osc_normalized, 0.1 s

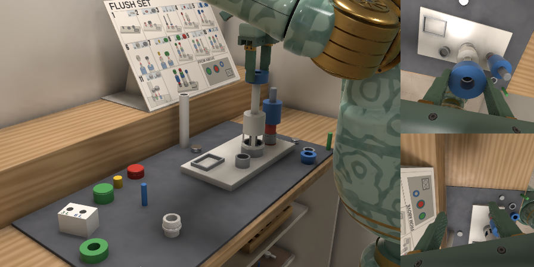R 560 -148 298, -1 0 -100, -88 -47 1, 68. L 389 62 235, 0 0 -100, 19 -98 0, 53. Base. Camera -264 810 483, 70 -61 -38, -66 -75 1

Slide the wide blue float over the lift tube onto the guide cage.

[0.000, 0.000, 0.000, 0.000, 0.000, 0.000, -0.24, 0.006, -0.001, -0.057, 0.000, 0.000, 0.000, 0.22, 0.000, 0.000, 0.000]
